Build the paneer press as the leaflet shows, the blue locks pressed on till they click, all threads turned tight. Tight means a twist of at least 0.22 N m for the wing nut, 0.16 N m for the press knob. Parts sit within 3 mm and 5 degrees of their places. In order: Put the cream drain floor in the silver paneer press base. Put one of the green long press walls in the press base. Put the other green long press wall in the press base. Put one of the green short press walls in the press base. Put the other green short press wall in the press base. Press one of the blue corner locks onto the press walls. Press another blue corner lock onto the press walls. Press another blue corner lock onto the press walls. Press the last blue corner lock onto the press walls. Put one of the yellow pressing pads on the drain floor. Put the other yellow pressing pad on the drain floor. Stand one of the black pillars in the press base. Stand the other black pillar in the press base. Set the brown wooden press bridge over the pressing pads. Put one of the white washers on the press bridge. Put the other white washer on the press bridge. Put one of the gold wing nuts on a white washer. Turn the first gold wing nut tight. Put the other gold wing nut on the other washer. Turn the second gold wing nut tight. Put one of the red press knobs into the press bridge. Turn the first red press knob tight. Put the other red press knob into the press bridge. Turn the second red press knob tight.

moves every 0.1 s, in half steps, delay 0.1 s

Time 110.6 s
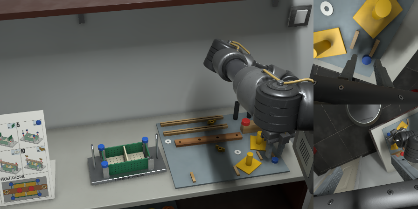C536 R653658522500600500400500501110e704561487 L606760525500600500593500536039e553664536

hold
hold
hold
L500514500
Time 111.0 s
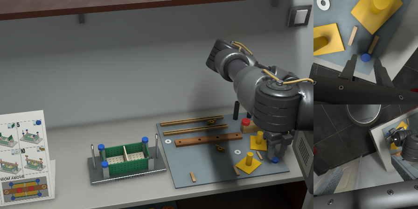C536 R652658522500600500400500501110e704561487 L607760524500600500593500536039e555664536

L499528497
L499532497
L500522500
L500512500
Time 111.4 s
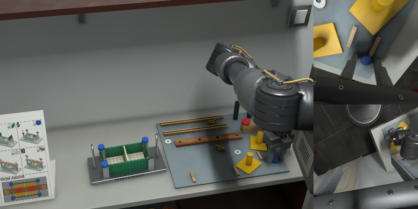C536 R652658522500600500400500501110e704561487 L607764524500600500593500536039e555667535

hold
hold
L500498500502500501462
hold
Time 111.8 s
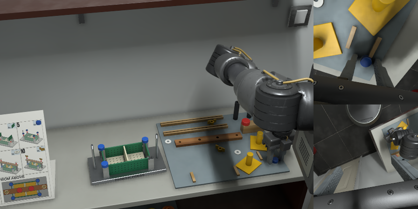C536 R652658522500600500400500501110e704561487 L607765523500600500593500536039e555668535

hold
L500500500
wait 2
L500486500
L498472499
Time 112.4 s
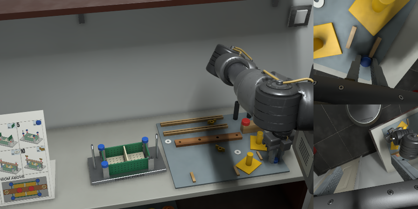C536 R652658522500600500400500501110e704561487 L607765523500600500593500536023e555668535

L486462491500502500500
L468462476
L438462459
L413464447498502499500
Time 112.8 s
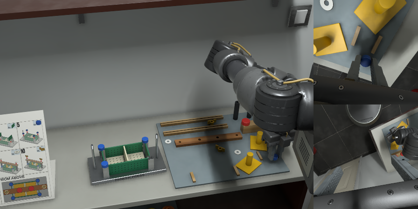C536 R653658522500600500400500501110e704561487 L605759522500600501594500535023e552664535

L390470439498504499500e395474472
L379474439
L372478443500504500500
L369480450500504500500
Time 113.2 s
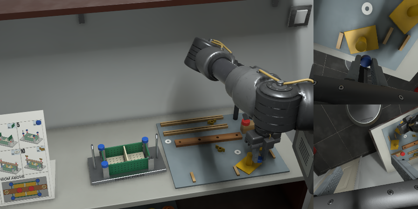C536 R652658522500600500400500501110e704561487 L586753511500600500594500533023e534660531

L366484458499504502500
L363486467499504502500
L362488478499504502500e356468359
L360490488500504500500e367464340
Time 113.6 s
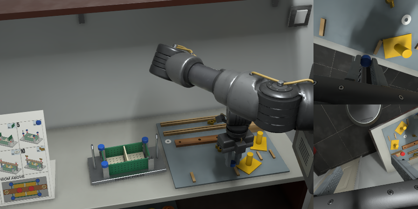C536 R652658522500600500400500501110e704561487 L561750503500600500595500531023e506656512

L359490498500504500500
L360492507500504500500
L361492517502504501500
L362492526501504503500
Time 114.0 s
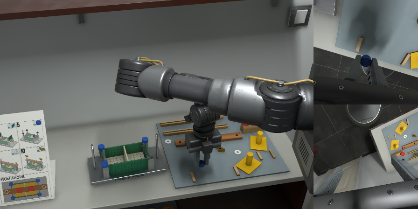C536 R652658521500600500400500501110e704561487 L531748502501600500596499528023e481650475

L363492535499504502500
L370494540499504502500
L386496541500504500500
L412496535502504501500
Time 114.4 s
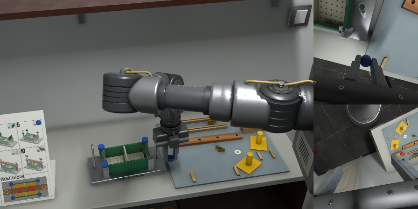C536 R652658521500600500400500501110e704561487 L505747509500600500597500526023e478648463

L442496528
L464498517
L484498509
hold
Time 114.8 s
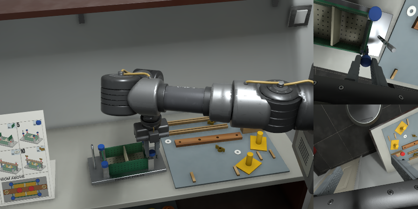C536 R652658522500600500400500501110e704561487 L494746513500600500597499525023e478648462

hold
L500500500
hold
L500504500
L501512498
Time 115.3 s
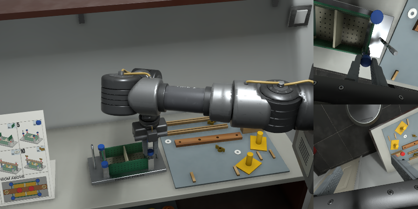C536 R652658522500600500400500501110e704561487 L494746514500600501597500525023e478648462

L501518498
L501518498
L500518500
L500520500
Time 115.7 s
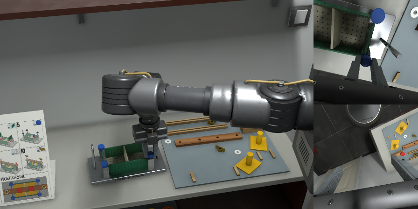C536 R652658522500600500400500501110e704561487 L494749514500600500597500525023e478649463

L500524500
L499524502
L499528502
hold
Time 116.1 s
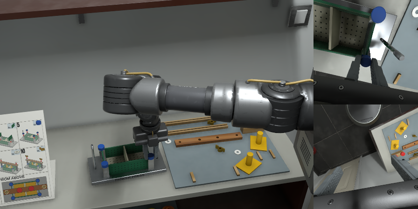C536 R653658521500600500400500501110e704561487 L494751513500600501597500525023e478649464

hold
hold
hold
L500510500
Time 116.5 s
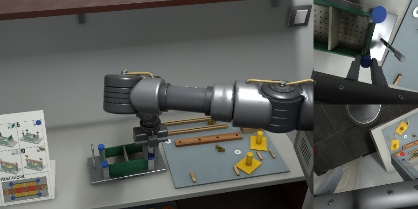C536 R653658521500600500400500501110e704561487 L494751513499600501597501525023e478649465

L500500500
L500498500
L500496500
hold
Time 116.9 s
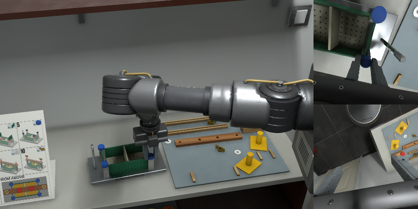C536 R652658522500600500400500501110e704561487 L494751513500600500597500525023e478649464

hold
hold
L500494500
hold
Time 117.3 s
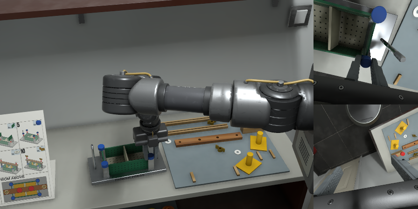C536 R652658522500600500400500501110e704561487 L494751513500600500597500525023e478649464

hold
hold
hold
L500490500
L500480500
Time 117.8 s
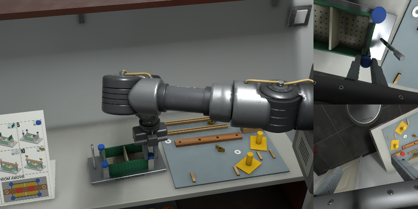C536 R652658522500600500400500501110e704561487 L494751513500600500597500525023e478649464

L500474500
L500480500
L500488500
hold
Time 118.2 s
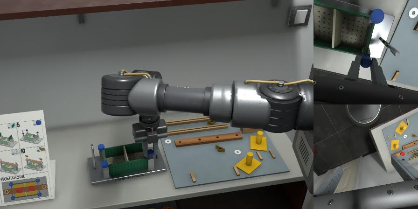C536 R652658521500600500400500501110e704561487 L494747513500600501597500525023e478648462

hold
hold
hold
L500510500
L502520501
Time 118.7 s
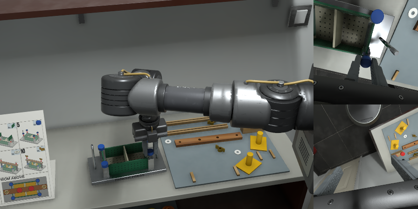C536 R652658522500600500400500501110e704561487 L494746513500600500597500525023e478648462

L500526500
L500522500
L500512500
L500506500
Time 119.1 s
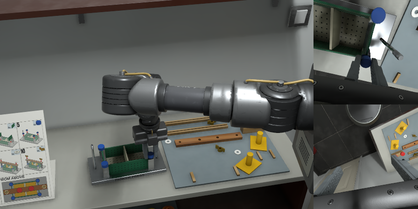C536 R652658522500600500400500501110e704561487 L494750514500600500597500525023e478649464

hold
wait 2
L500500500500500500511
hold
hold
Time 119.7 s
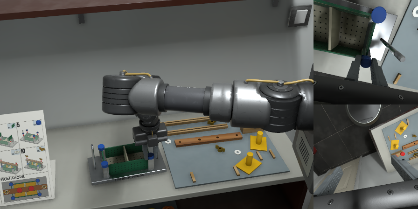C536 R652658522500600500400500501110e704561487 L494751514500600500597500525023e478649464

hold
hold
hold
L500490500
L499474502
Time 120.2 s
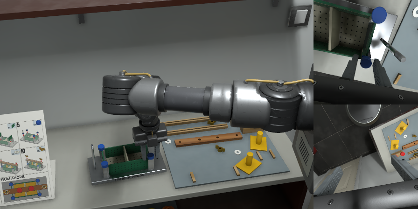C536 R652658522500600500400500501110e704561487 L494751514500600500597500525034e478649464

L499470502500500500466
L500480500
hold
hold
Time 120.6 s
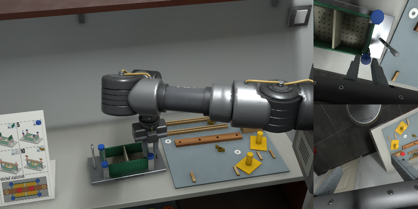C536 R652658521500600500400500501110e704561487 L494747514500600500597500525011e478648463

hold
hold
L500502500
L502508501
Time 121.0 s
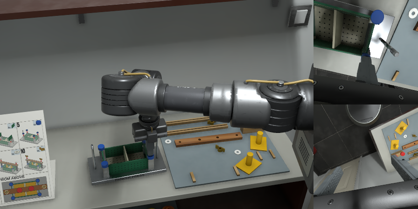C536 R652658522500600500400500501110e704561487 L494747514500600500597500525000e478649463

L502516501
L500520500
L500526500e501500515
L500536500
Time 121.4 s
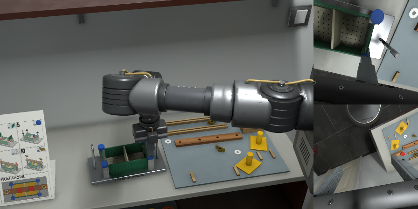C536 R653658521500600500400500501110e704561487 L494748514500600501597500525000e478649463

L499538497
L499540497
hold
hold
L499518497
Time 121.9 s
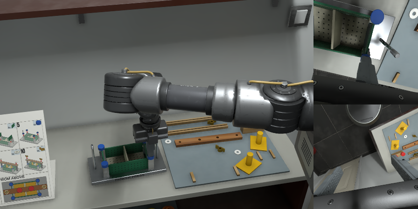C536 R654658521499600500400499501110e704561488 L494748514499600501597501525000e478648464

L499500497497500497534
L499496497
L501496498500500500500
hold
